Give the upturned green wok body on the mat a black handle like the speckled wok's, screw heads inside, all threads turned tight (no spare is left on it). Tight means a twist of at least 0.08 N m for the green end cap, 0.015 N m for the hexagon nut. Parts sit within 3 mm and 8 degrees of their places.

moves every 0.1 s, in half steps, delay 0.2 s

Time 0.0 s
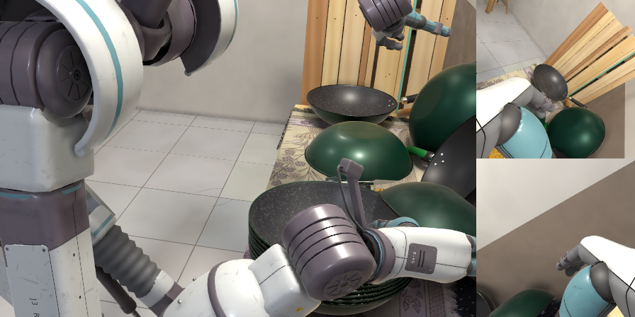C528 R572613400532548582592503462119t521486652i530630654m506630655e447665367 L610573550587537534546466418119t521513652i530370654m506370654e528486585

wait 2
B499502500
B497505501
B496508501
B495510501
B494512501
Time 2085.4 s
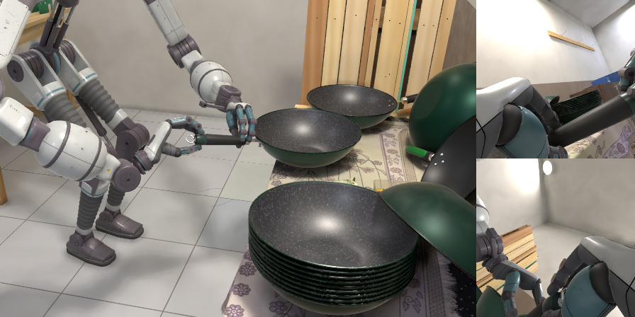C528 R472668605592518534509404527025t522529653i530572655m506576654e341613546 L507675618510562422460574554023t522463653i529420655m506419654e448648777

R501502504564512522500
R501502504566512524500
R501500504566512524500
R501502504564512524500e479512516
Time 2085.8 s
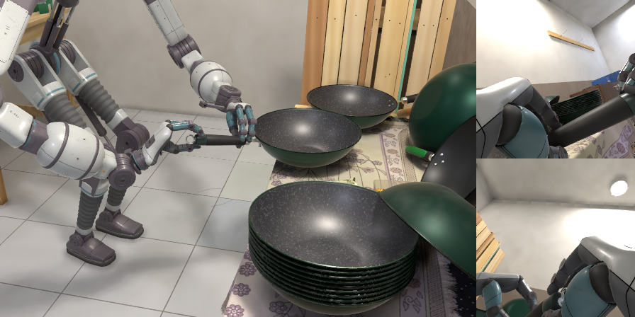C528 R472667605593518533526406479025t522529653i530573655m506576654e337618551 L507675618510562422460574554023t522463653i529420655m506419654e448648777

R501502504564512524500t500510498m501495498
R501502504564514524500
R499502506564514524500e480506512
R499500506566512524500
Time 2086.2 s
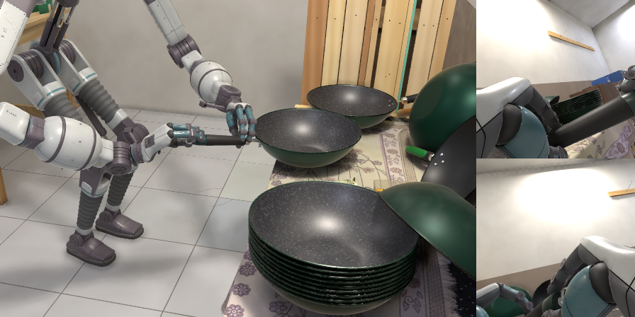C528 R473667604593518533536432436025t522529653i530573655m506576654e332620554 L507675618510562422460574554023t522463653i529420655m506420654e447648777

R501502504566512524500
R501502504553510520500
R499500506536506515500
R499500506525504511500
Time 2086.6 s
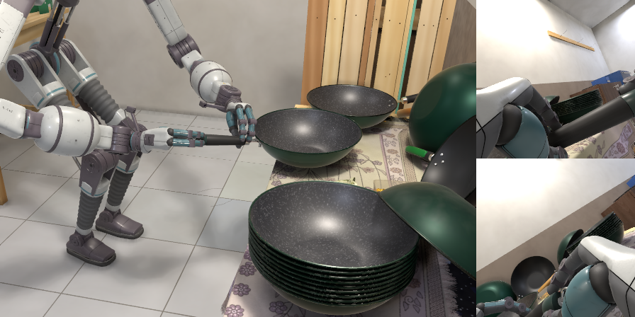C528 R473667604593518533536476410025t522529653i530573655m506576654e328620555 L507675618510562422460574554023t521464653i529421655m506420654e447648777

R501502504522504508500
R501502504522502508500
R501500506522502508500
R501500504533506512500e504492491
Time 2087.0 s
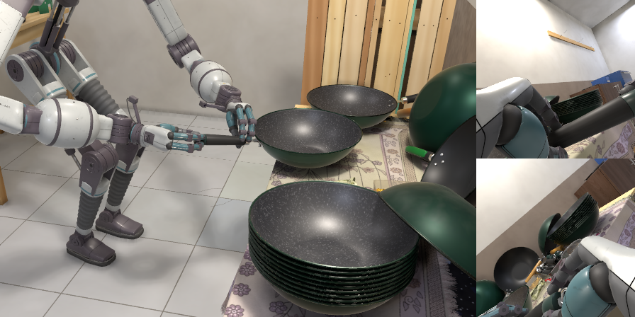C528 R473667604593518532534497406025t522529653i530572655m506576654e327619555 L507675618510562422460574554023t521464653i529421655m506420654e447648777

R501502504551508518500
R501502504544508516500 Lt504478493m500504499
R499500504520504508500
hold
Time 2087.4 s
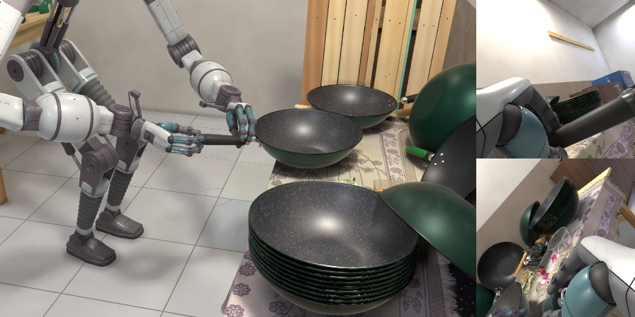C528 R473667604593518533527530408025t522529653i530572655m506576654e327617553 L507675618510562422460574554023t521464653i529421655m506420654e448648777

hold
hold
hold
hold
